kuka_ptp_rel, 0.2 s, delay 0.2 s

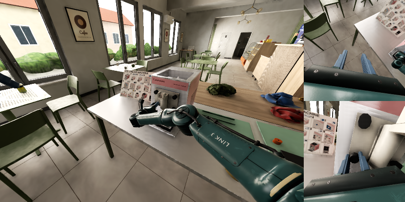R joints 83 -4 -126 44 -158 89 94, 704 -168 156, 71 -70 0, -63 -64 44, 26. L joints 147 68 -119 100 -86 76 30, 510 381 412, 64 0 -77, 0 -100 0, 43. Torso joints 376. Base. Camera 118 -18 529, 85 -18 -50, -20 -98 0

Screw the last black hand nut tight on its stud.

R: PTP_REL {A1 -1.17, A2 0.22, A3 2.61, A4 -0.77, A5 -2.82, A6 0.38, A7 24.44}
R: GRIP(0.0)
L: PTP_REL {A1 -0.03, A2 0.06, A3 -0.03, A4 0.03, A5 -0.03, A6 -0.05, A7 -0.02}
